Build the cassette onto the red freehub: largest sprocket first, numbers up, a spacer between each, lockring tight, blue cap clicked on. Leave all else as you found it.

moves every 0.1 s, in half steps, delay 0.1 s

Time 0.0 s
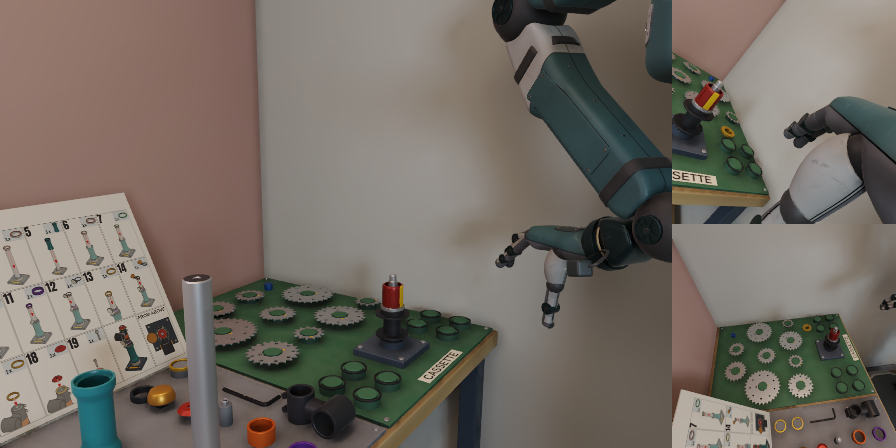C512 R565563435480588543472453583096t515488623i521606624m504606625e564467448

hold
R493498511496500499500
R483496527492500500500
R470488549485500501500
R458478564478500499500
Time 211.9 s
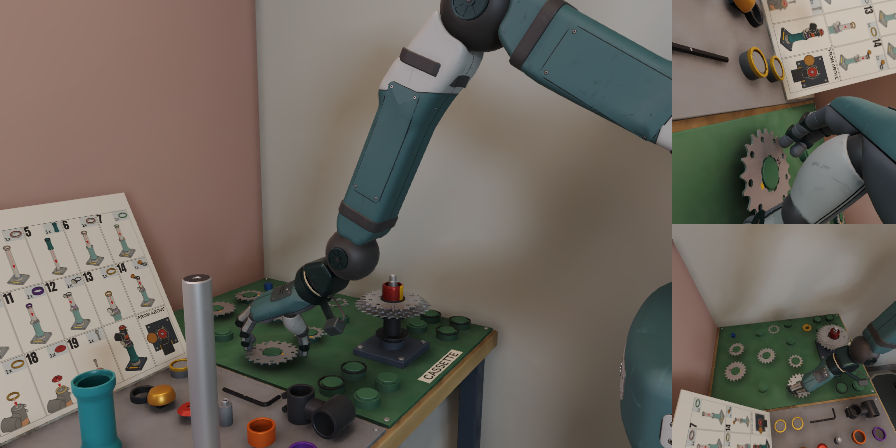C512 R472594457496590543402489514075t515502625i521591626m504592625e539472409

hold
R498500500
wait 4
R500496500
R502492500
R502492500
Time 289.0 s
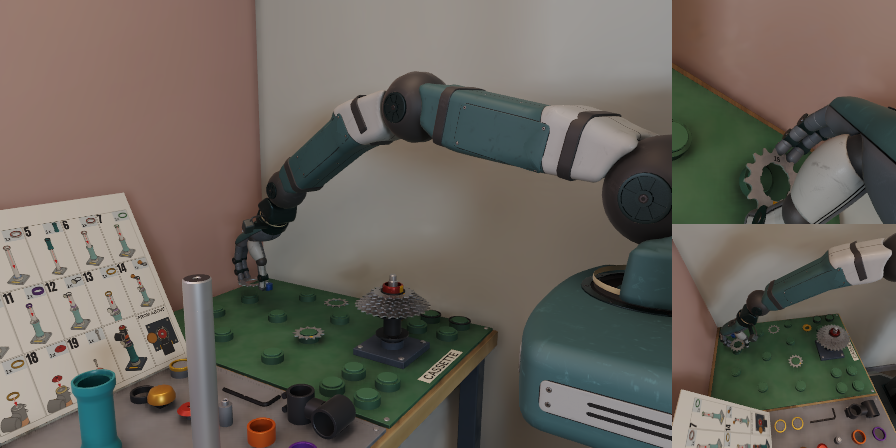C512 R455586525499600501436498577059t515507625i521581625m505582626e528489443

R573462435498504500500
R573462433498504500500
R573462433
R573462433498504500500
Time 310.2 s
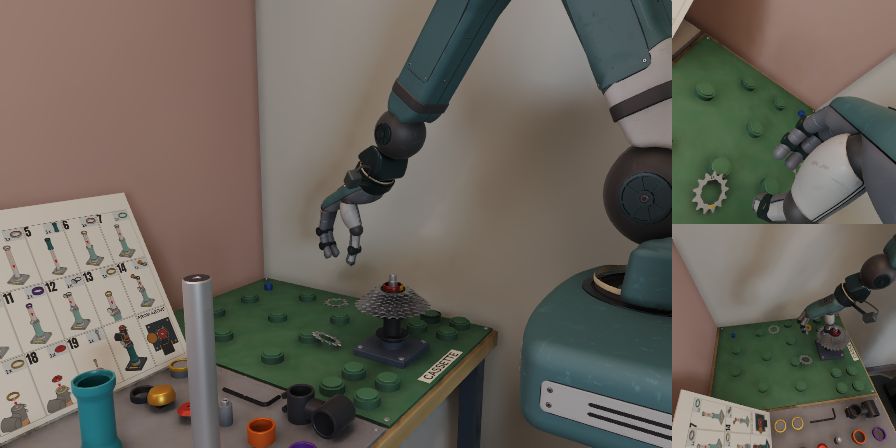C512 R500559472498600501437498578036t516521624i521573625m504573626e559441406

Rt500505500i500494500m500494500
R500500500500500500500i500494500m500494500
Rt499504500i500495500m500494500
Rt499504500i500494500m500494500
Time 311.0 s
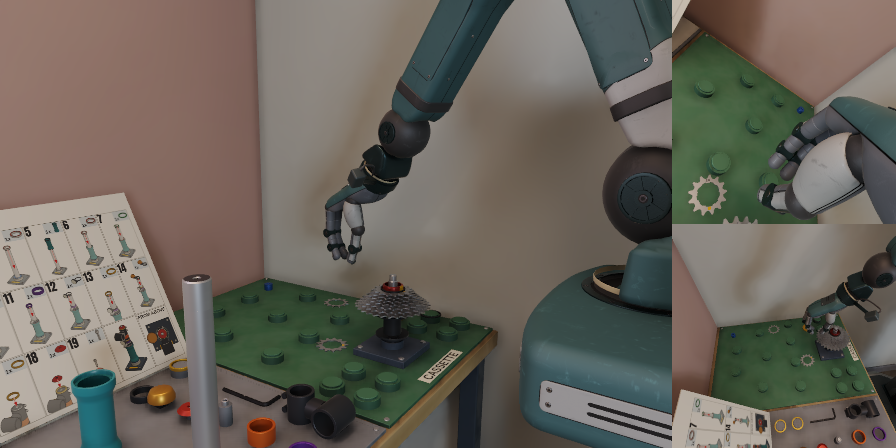C512 R500559472498600501438498578017t524534625i521569627m504563627e559441406

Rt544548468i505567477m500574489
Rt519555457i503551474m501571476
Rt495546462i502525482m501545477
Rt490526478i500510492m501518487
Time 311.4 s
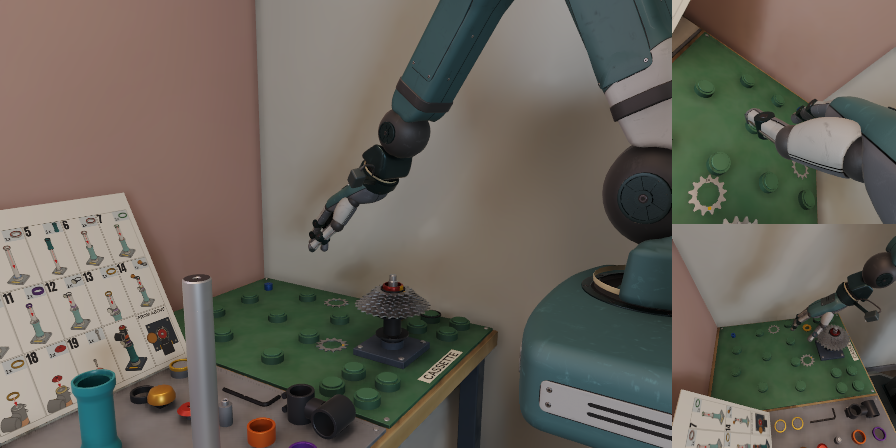C512 R500559472498600501438498578032t567593582i526636604m504643611e559441406

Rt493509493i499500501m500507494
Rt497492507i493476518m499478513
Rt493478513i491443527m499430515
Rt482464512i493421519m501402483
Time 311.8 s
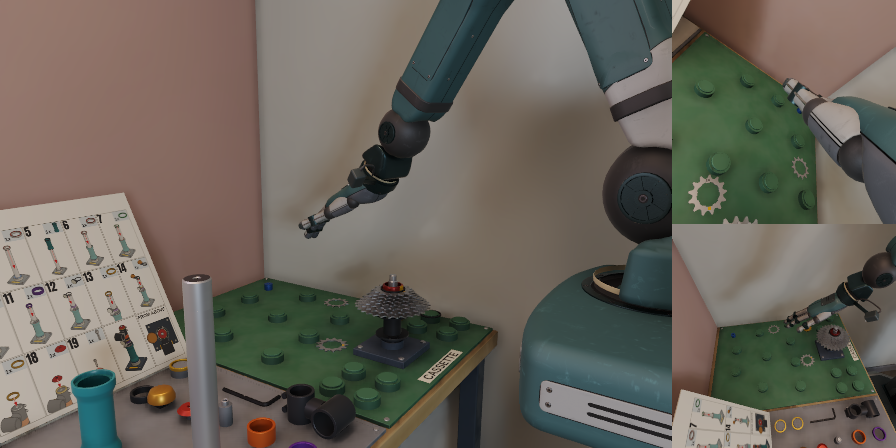C512 R500559472498600501438498578017t558599579i522626613m504636616e559441406

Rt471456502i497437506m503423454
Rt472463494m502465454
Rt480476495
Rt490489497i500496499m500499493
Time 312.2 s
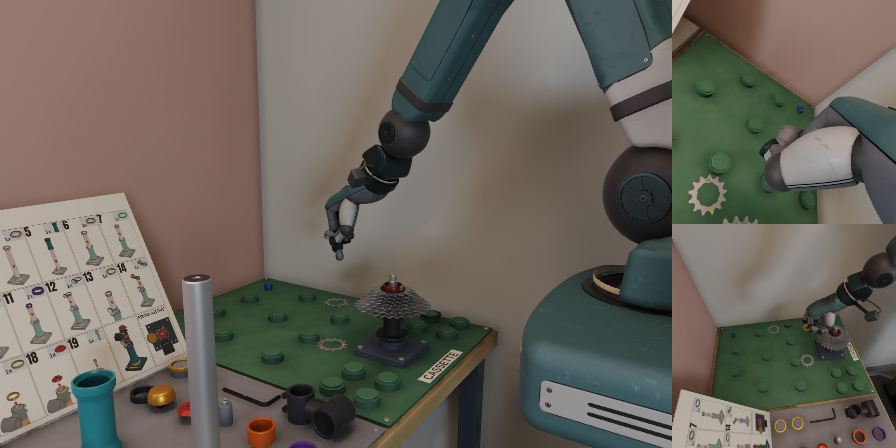C512 R500559472498600501438498578000t526549582i517553626m506544577e559441406

Rt496495498i500495499
R494516501493498494500t498497498
R484544500485496486500
R475568502478494481500
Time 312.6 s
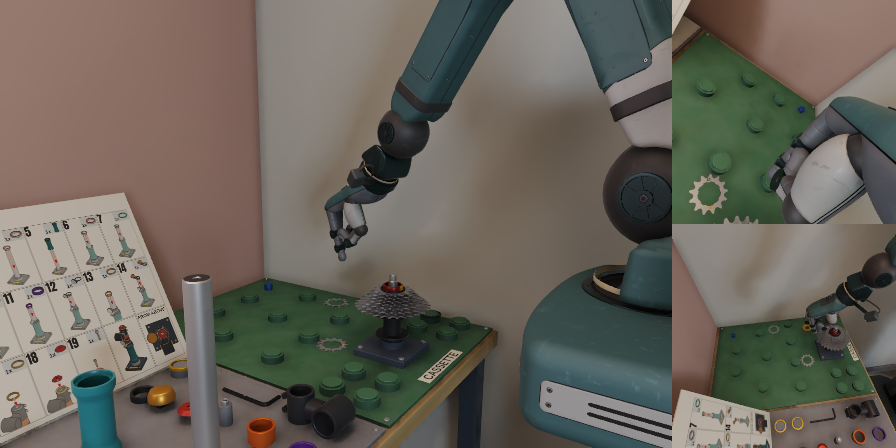C512 R499564471503600495437505577000t522544580i517549625m506544575e556443410

R472578504476494478500i500499500
R479578501482494481500
R486574499488496489500
R492570498493498494500
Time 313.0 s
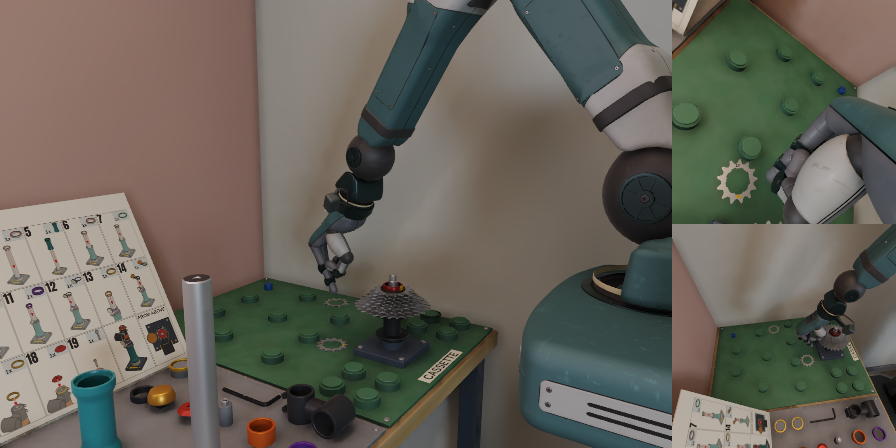C512 R495578471516597483435523573000t521544580i517547624m506544575e545453421

R496568499
R500558500
R500542500
R500528500
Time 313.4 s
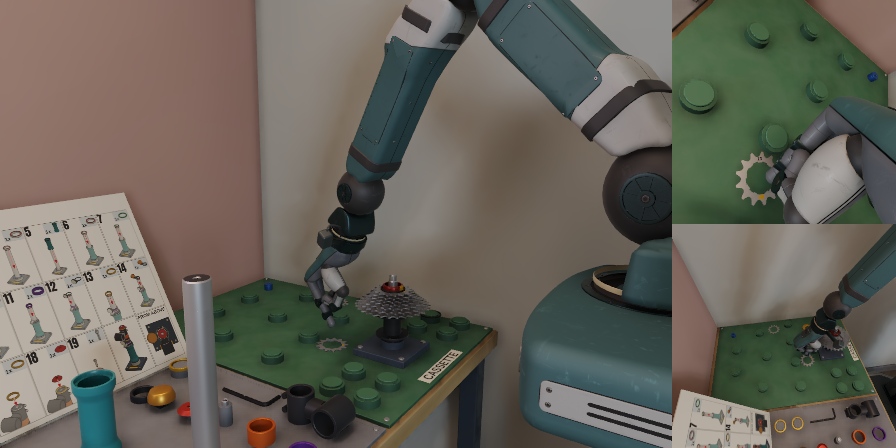C512 R495591471518596480436526572000t521544580i517547624m506544575e539460427

R500520500
R500518502
R500518500
R499514496
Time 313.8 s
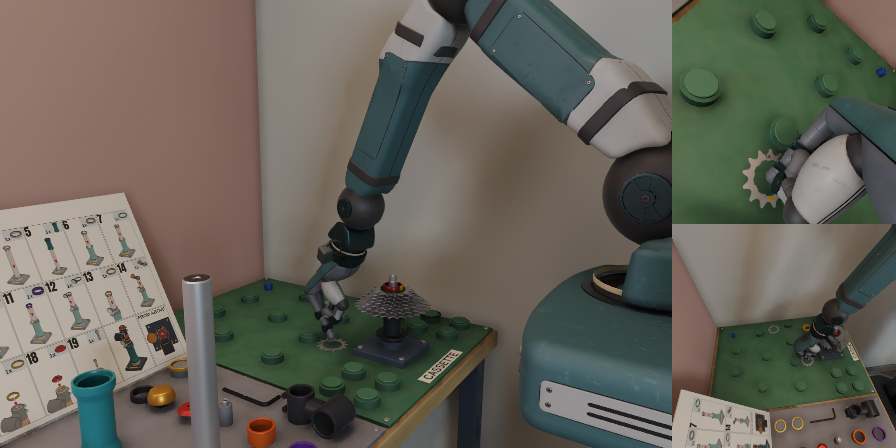C512 R495596471517597481436526572000t521544580i517547624m506544575e537463429

R496506493500498500500
R494500490500496500500
R492500490
R491500488500496500500
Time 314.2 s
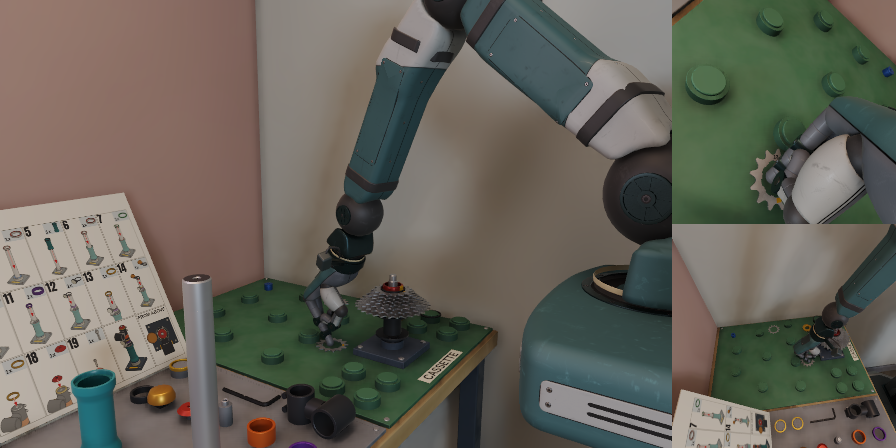C512 R494597470518597481434526571000t521544580i517547624m506544575e536463429

R489500487500496500500
R489500485500496500500
R487500485500496500500
R487500485500496500500
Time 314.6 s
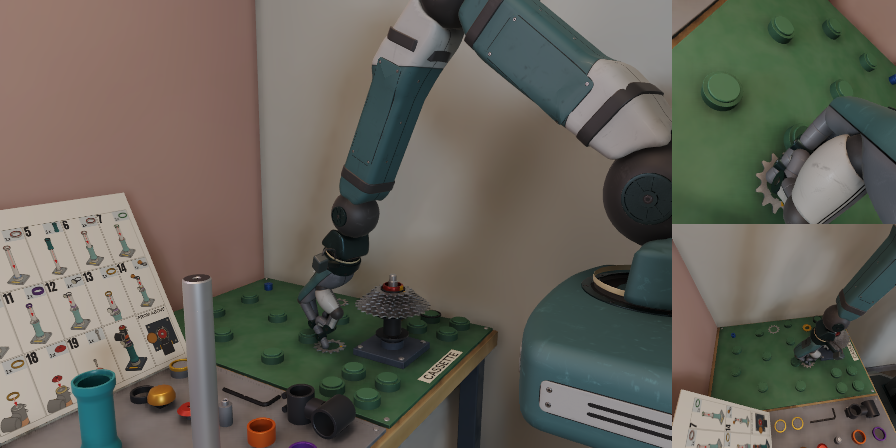C512 R492597467518597481433526569000t521544580i517547624m506544575e535463427

R486498482500496500500
R486498482500494500500
R488500483
R488500483500496500500
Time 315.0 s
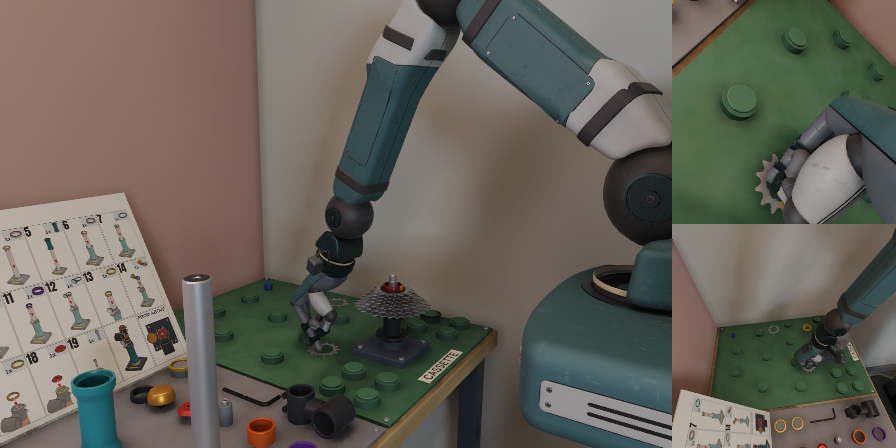C512 R489597464519597482430526566000t521544580i517547624m506544575e533463426

R488500483500494500500
R487498485
R491496488500498500500
R494490492500498500500
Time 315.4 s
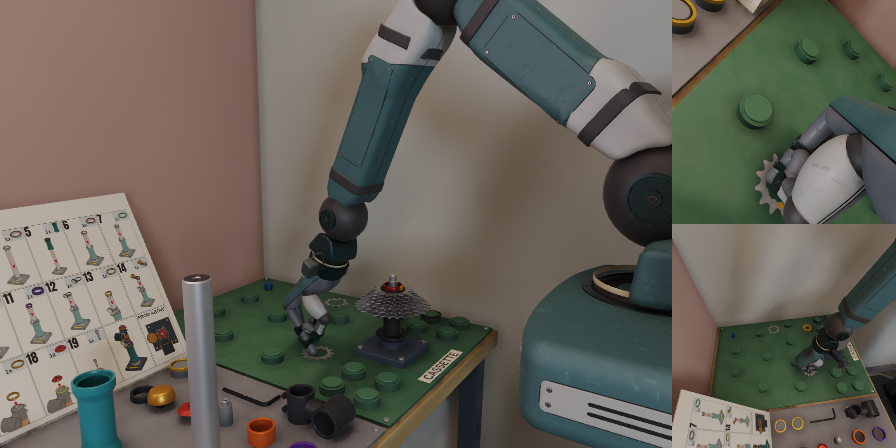C512 R486597460519597483428526564000t521544580i517547624m506544575e532462424

R499486498
R501484502501500502500
R503482505503502503500
R500472508508502510500
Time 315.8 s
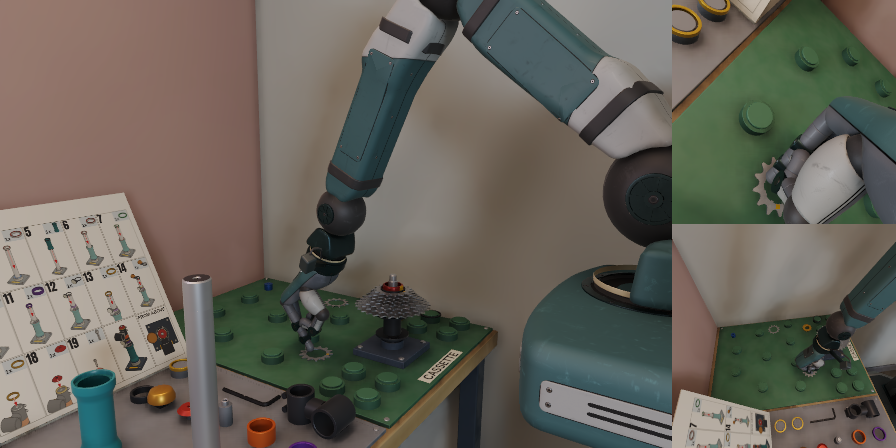C512 R486594460519597484427525564000t521544580i517547624m506544575e534460423

R495462513516502518500
R493460515521502523500
R493462513521500523500
R496474509515500516500
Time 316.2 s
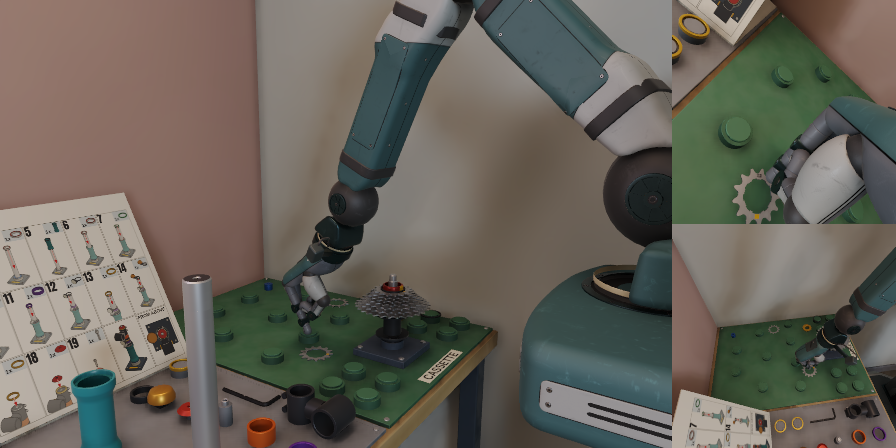C512 R484587463505600495426507567000t521544580i517547624m506544575e538455419

R499488504
hold
hold
R500500500
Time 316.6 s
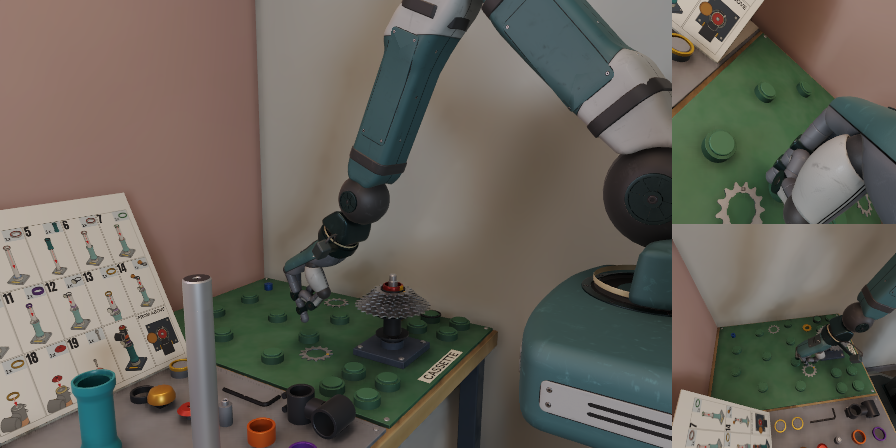C512 R484584464500600500426500567000t521544580i517547624m506544575e539454419

Rt499500509i498511503
Rt497490532i497526505
Rt495465543i497546502
Rt495447532i500544498
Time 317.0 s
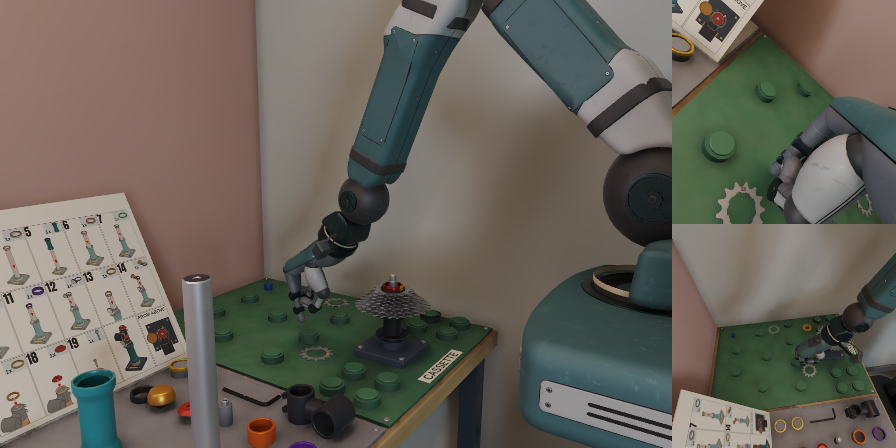C512 R484584464500600500426500567008t519535611i515571629m506544575e539454419

Rt497454512i500530496
Rt499476500i501514497
Rt500491499i500511497
hold
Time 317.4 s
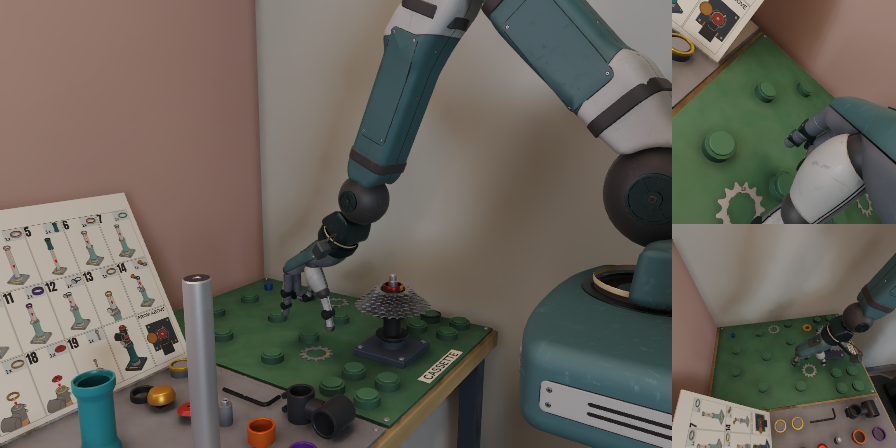C512 R484584464500600500426500567067t515491624i515601625m506544575e539454419

Rt500497499
R500502500t500505501i500496501
R501520506500502500500t500515500i500488501
R501542513t500516498i500487501
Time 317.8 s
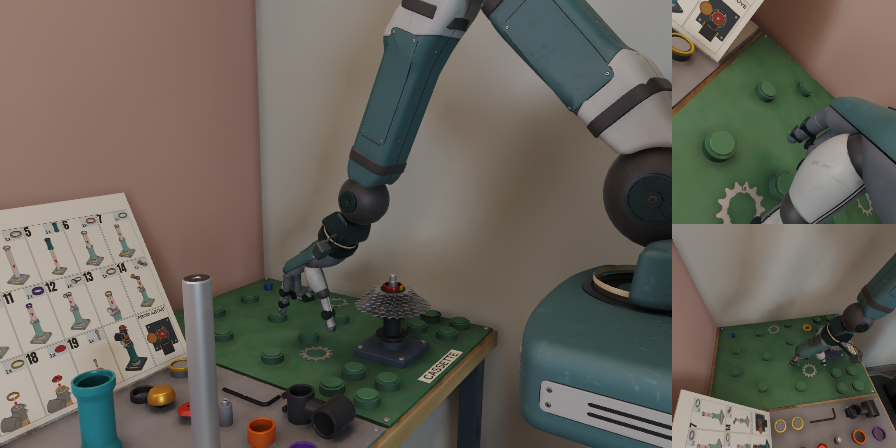C512 R484586465500600500426500568062t516495624i515599626m506544575e538456420

R503550515500504500500t499513494i500491498
R503542513t500511487i500490489
R503524507t500510485i500488482
R501508502t501512489i501490485
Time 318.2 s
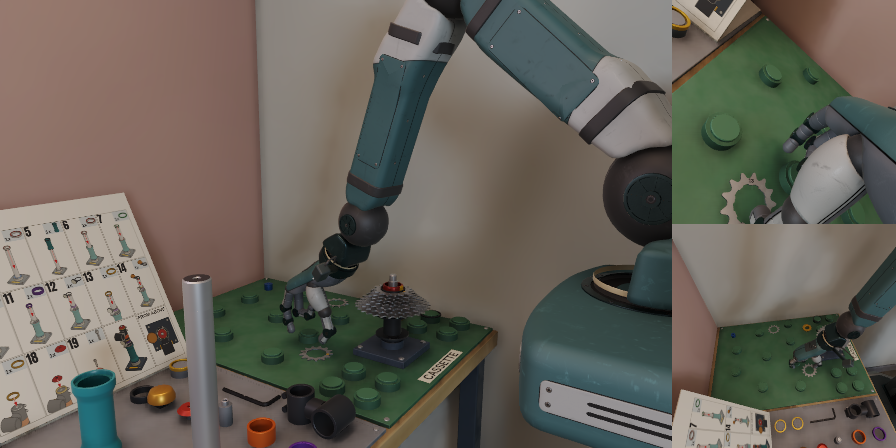C512 R484594467500600500427501569035t516513613i515581616m506544575e534461425

Rt501512494i501491492
Ri502490498
Rt501504499i502489500
Rt501506500i501495500
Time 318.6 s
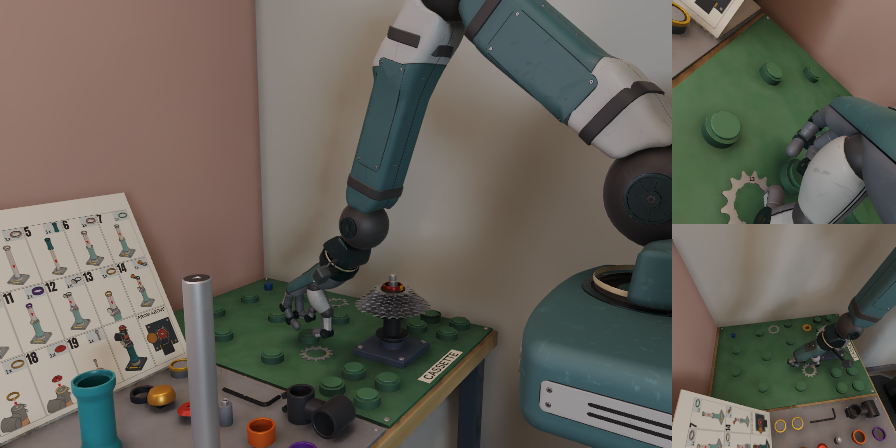C512 R484594467500600500427500569018t517524607i517569608m506544575e534461425

Rt500503500i500499500
Rt500501499i501495498m500500498
Rt500500499i500498500m501500500
Ri500499500
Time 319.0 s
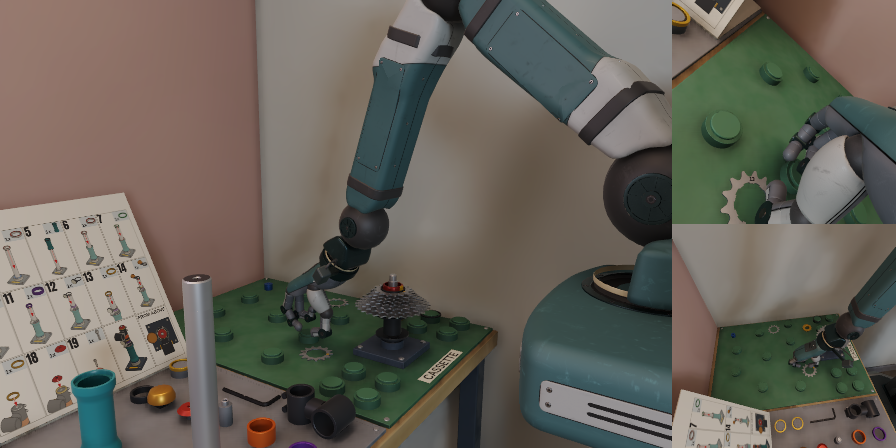C512 R484594467500600500427500569013t517527606i518565607m506544574e534461425

Rt500506498i500494498m500500499
Rt500501500i500499500m499500500
R500506500t501504499i501495498m500500498
R500512500t500499501i499503501m500500501
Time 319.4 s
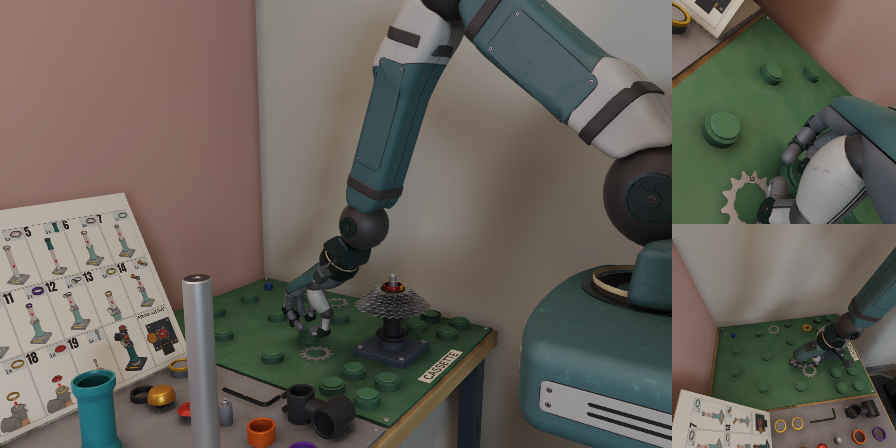C512 R484595467500600500427500569008t517530605i518562607m506544573e534462425

R500516500t500499501
R500518500
R500516500
R500516500
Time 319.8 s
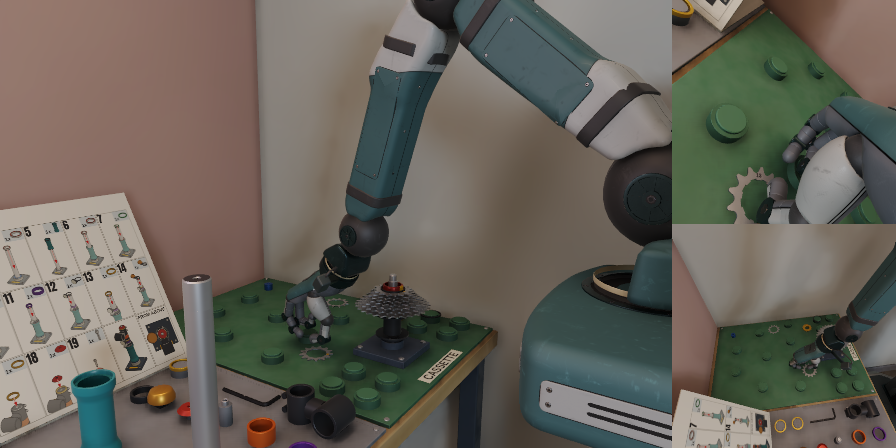C512 R484598467500600500427500569010t517529606i518565607m506544574e533464427

R500516500
R500516500
R500516500
R500516500
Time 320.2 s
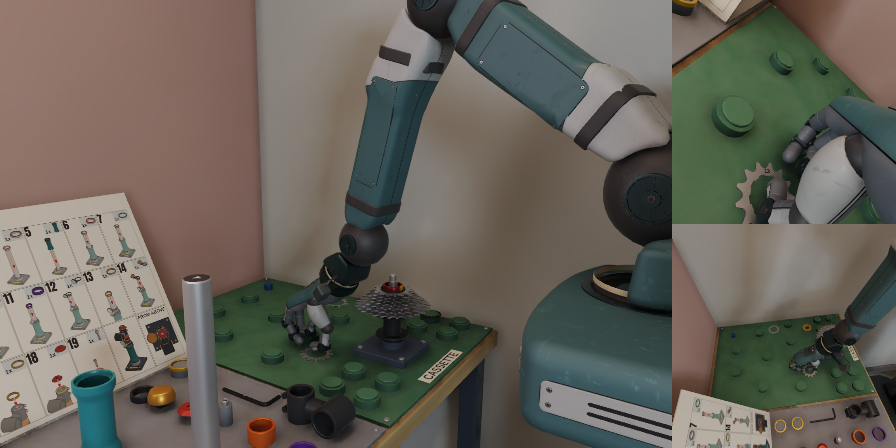C512 R484602467500600500427501569010t517529606i518565607m506544574e531467428

R500510500
Ri500501501
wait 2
Rt500505500i500496501
hold
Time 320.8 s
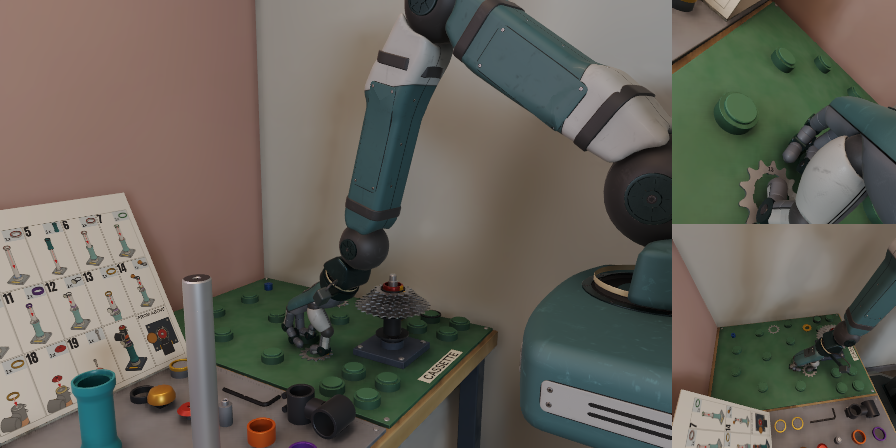C512 R484602467500600500427500569009t517529606i518564607m506544574e531467428

hold
R502506499i500496501
Ri500496501
Ri500496501
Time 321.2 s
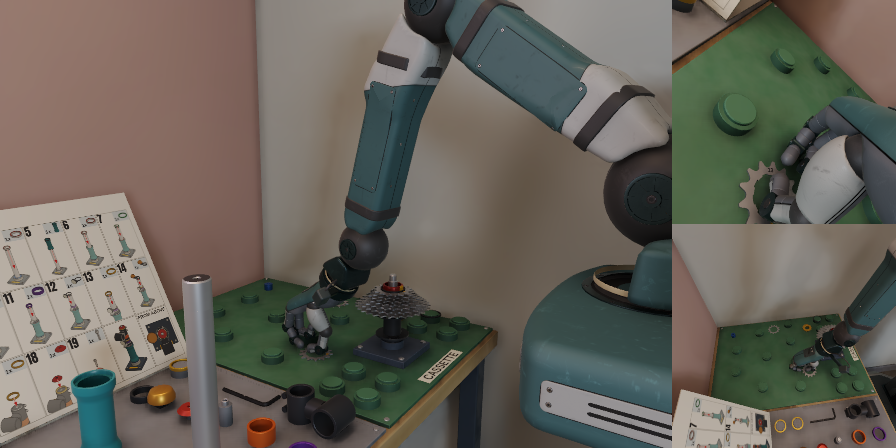C512 R484602467500600500427500569003t517534606i518559607m506544574e531468428

Rt500497501i500496501
Ri500496501
Rt500497500i500496500
Ri500496500
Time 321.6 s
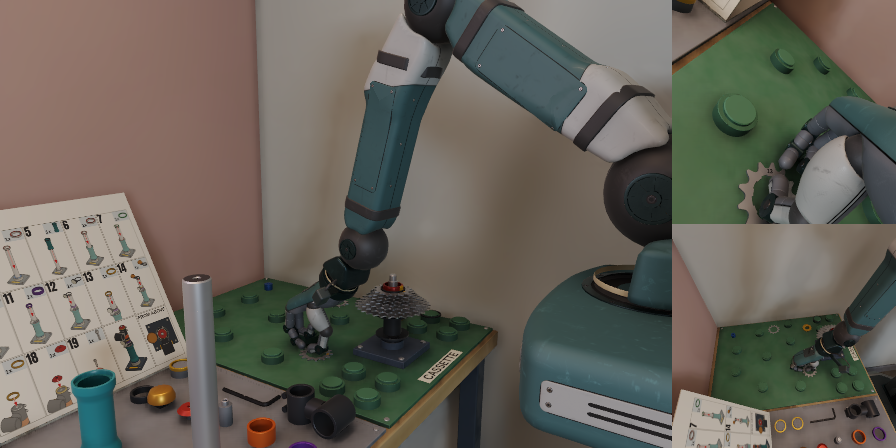C512 R484602467500600500427500569003t517532606i519555607m506544574e531467428

Ri500496500
Rt500501500i500500501
Rt500504499i500499499m500500498
Rt501506498i501498499m500500497
Rt501504498m500500497
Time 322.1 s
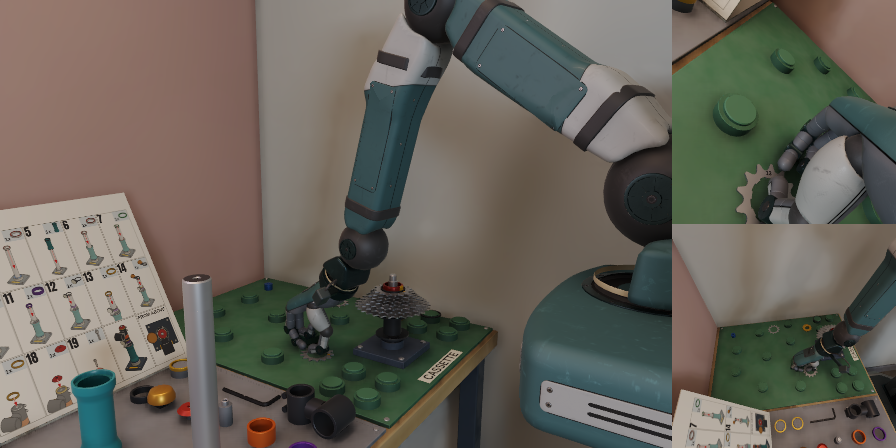C512 R484602467500600500427500569002t517533606i519555607m506544573e531467428

Rm500500497
Rt500502498m500500497
hold
Ri500496498m500500497
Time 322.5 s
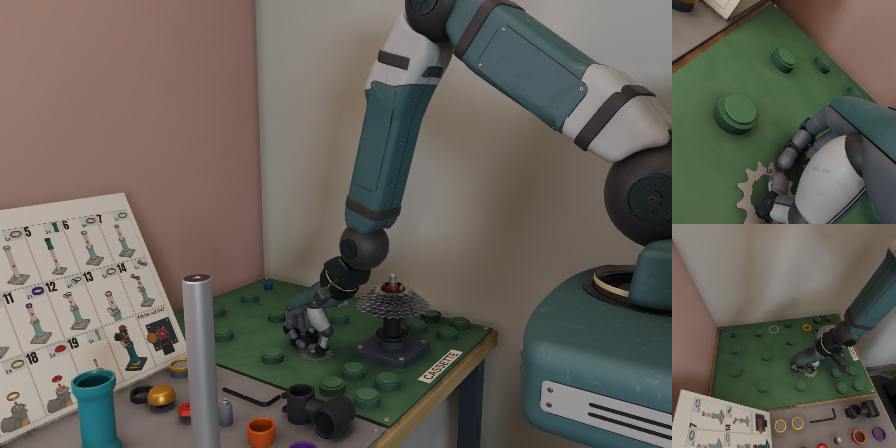C512 R484602467500600500428500569002t518533606i520556607m506544569e531467428

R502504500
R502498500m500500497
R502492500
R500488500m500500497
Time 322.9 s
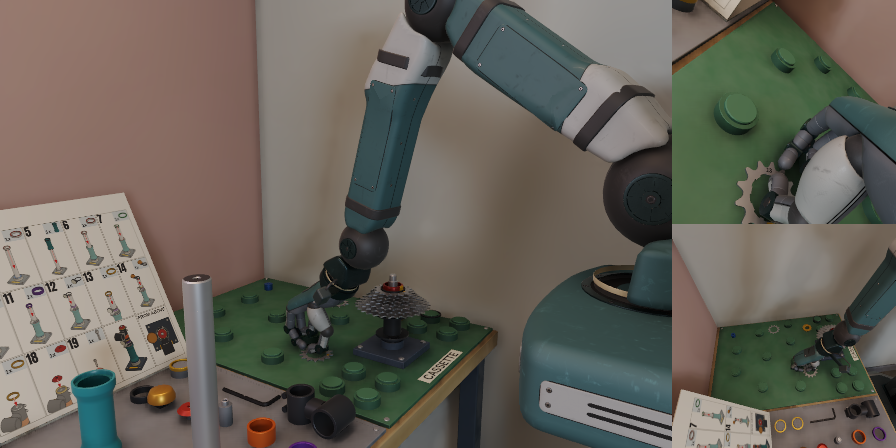C512 R484601467500600500427500569002t518533606i519556607m506544566e531467428

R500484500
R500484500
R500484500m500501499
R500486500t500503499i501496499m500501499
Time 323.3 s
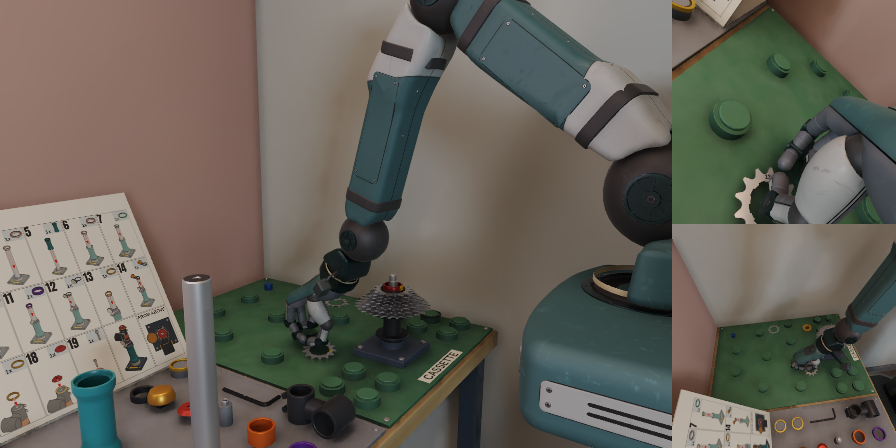C512 R484598467500600500427500569000t518535605i519552606m506544564e533464427

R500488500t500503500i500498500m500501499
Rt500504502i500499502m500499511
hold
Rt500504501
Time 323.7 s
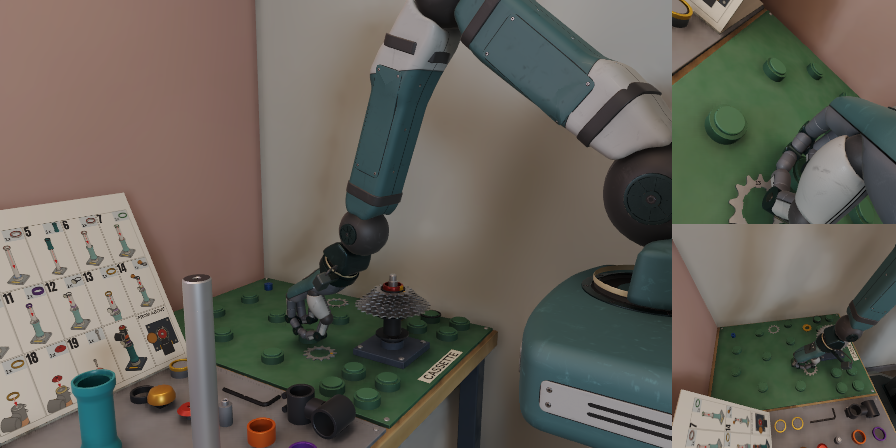C512 R484597467500600500427500569000t518538606i520551608m506543571e533463426

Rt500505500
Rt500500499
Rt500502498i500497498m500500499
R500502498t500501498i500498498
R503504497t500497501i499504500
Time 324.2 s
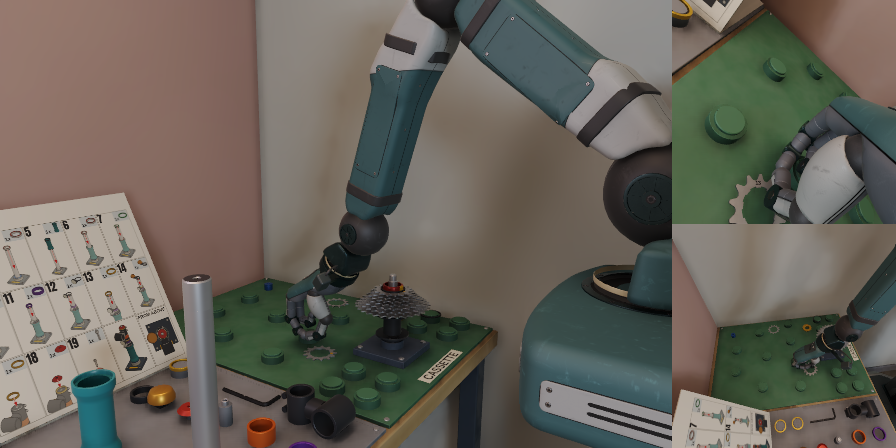C512 R484597467500600500427500569000t518539606i519551607m506543573e533463426

R505506495t500491500i499511500m500500501
R505508495t500490501i498513500
R503508495t500492501
Rt500496500
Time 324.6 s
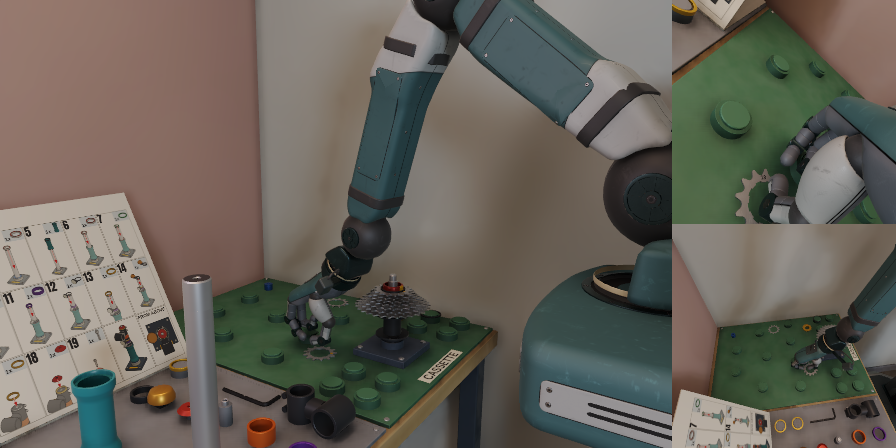C512 R485598466500600500427500569008t518530607i518563607m507543574e533464426

hold
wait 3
R500502500
R500508500
R500512500
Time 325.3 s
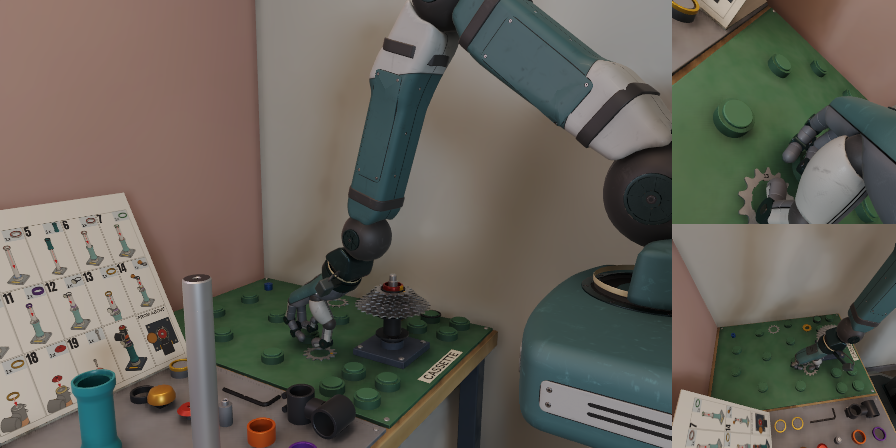C512 R485599466500600500427500569011t518529606i518565607m506543574e532465427

R500514500
R500514500
R500514500
R500512500
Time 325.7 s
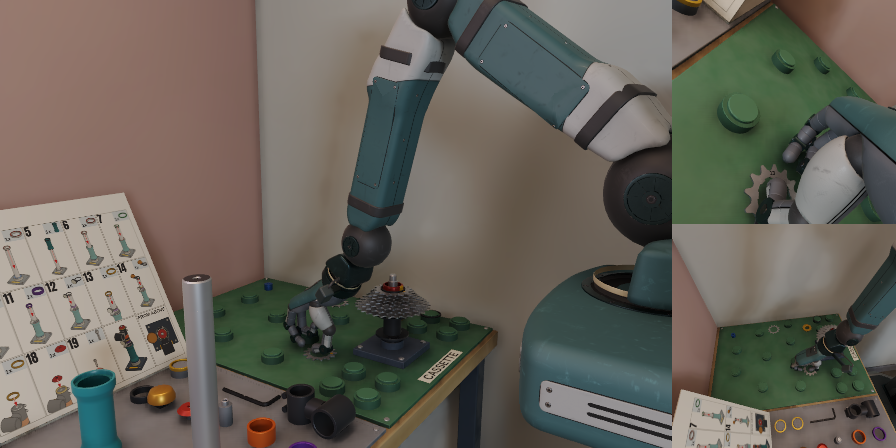C512 R485602466500600500427500569011t518529606i518565607m506543574e531467428

hold
Ri500501501
R502506500500500500500
hold
Rt499500501i499501502
Rt500505500i500496501
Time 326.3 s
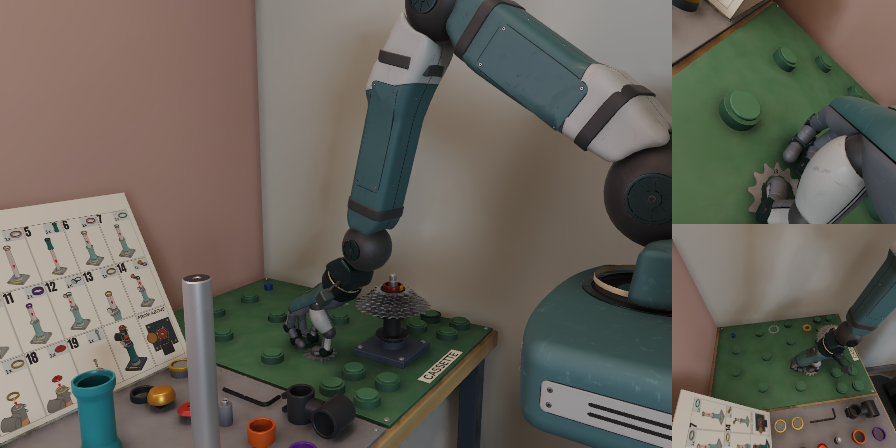C512 R485602466500600500427500569010t518529606i518565607m506543574e531467428

hold
Ri500496501
Ri501496501
hold
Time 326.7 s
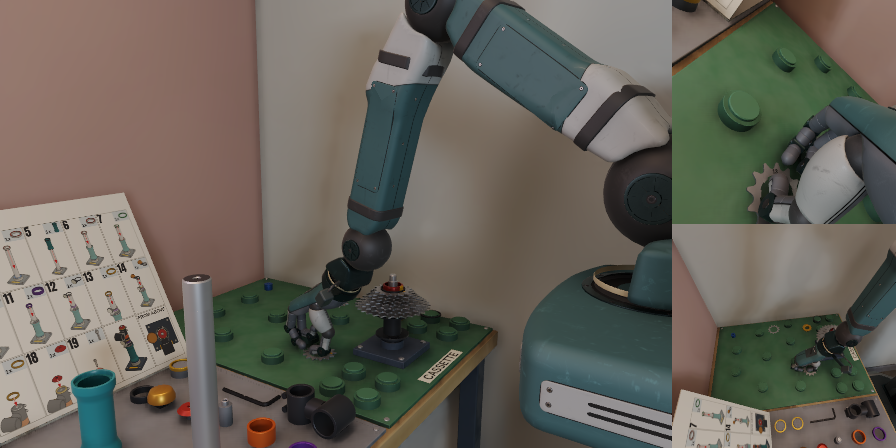C512 R485602466500600500428500569004t518534606i518561607m506543574e531467428

Rt500499501i501496501
Rt500498500i499500500
Rt500501499i500498499m500500498
Rt500504499i500497499m500500497
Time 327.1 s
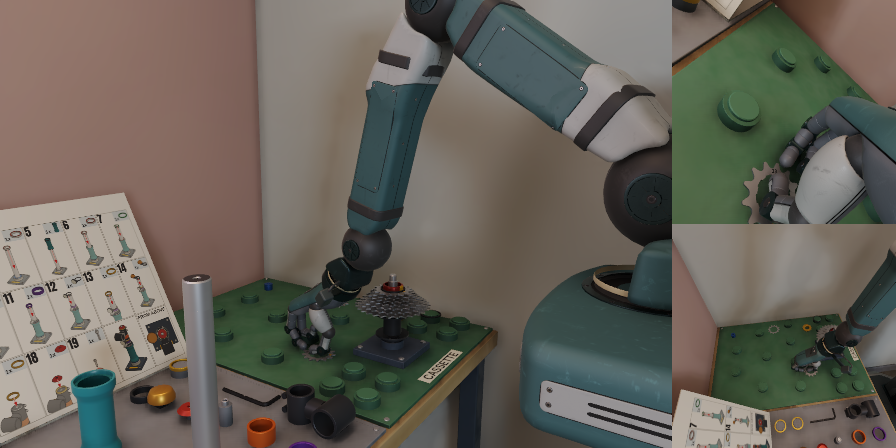C512 R485602466500600500428500569003t518533606i518558606m507543574e531467428

Rt500504499m500500497
Rm500500497
Ri500497500m500500497
Rm500500497
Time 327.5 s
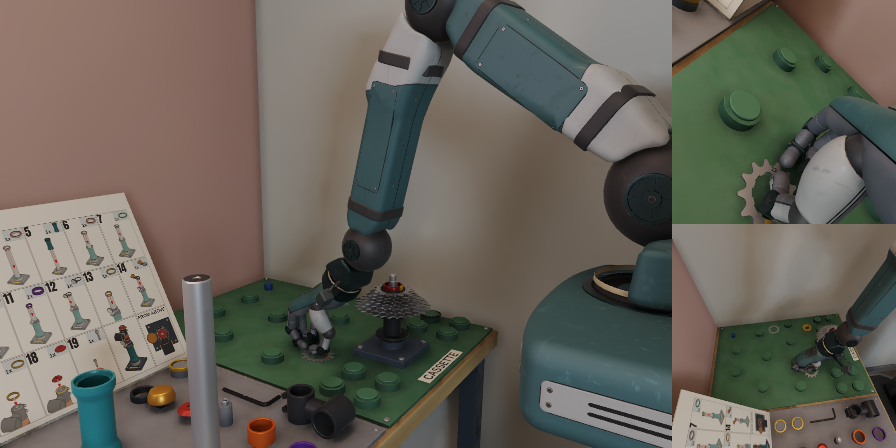C512 R485602466500600500427500569001t518535606i519558607m507544569e531467428

Rt500503499m500500497
hold
R502504499i500496499m500500497
R502498499
R502492499i501496499m500500497
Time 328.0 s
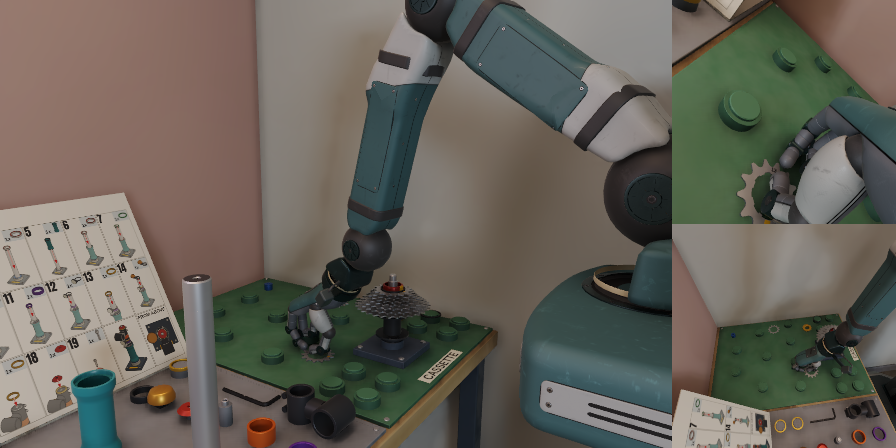C512 R485602466500600500427500569001t518535606i519557607m507544566e531467428

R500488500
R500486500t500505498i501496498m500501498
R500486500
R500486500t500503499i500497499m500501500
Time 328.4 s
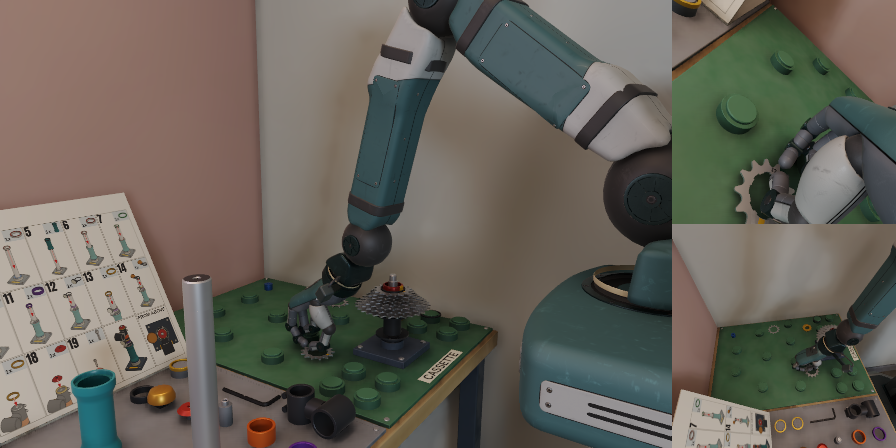C512 R485600466500600500427500569000t518535606i519557607m507544563e532465427

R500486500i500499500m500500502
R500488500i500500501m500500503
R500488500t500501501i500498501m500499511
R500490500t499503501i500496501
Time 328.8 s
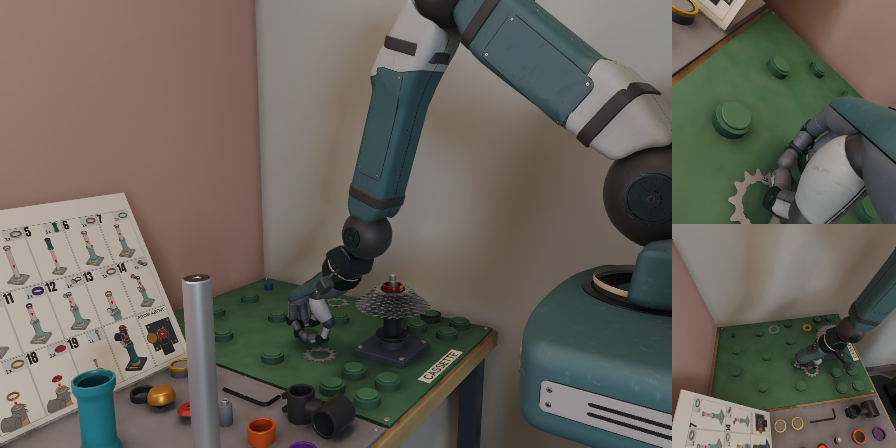C512 R485597466500600500427500569000t518538605i519554607m507544565e533463426

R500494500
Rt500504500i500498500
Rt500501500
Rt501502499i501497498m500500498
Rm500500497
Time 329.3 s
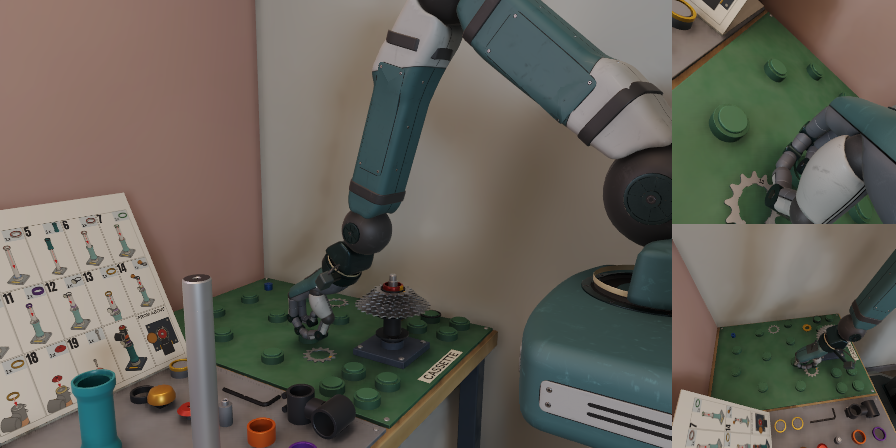C512 R485596466500600500427500569000t518540607i519552608m507543573e534462425

hold
R504506501t500498500i500502500m500500499
R506510501t500492500i499509500m499500502
R506512501500502500500t499490500i498513500m499500503
